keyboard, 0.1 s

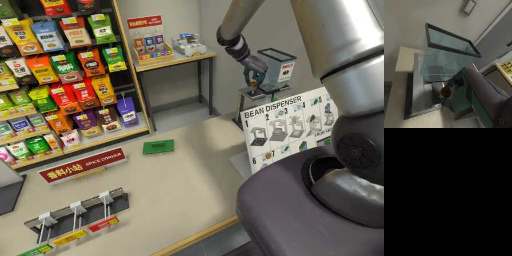R 242 350 705, 7 99 12, 97 -4 -23, 13, tips 14 27 124, 15 63 126, 6 45 62, -10 43 56, -22 42 51. Base. Camera 1419, -4 63 77, 100 6 0

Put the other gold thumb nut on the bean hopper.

> x13
